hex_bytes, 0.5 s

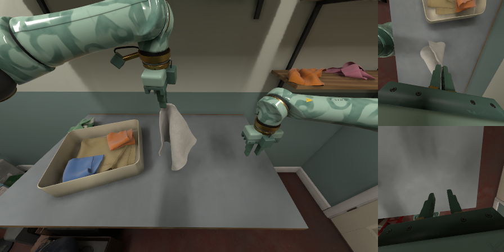R 244 390 308, 0 100 0, 100 0 7, 30. L -80 198 350, -3 98 20, 7 -20 98, 5. Base. Head 0 40. Camera 557, 0 64 77, 100 0 0

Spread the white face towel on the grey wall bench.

800800800800800800B90800800800800800800F06800800800800800
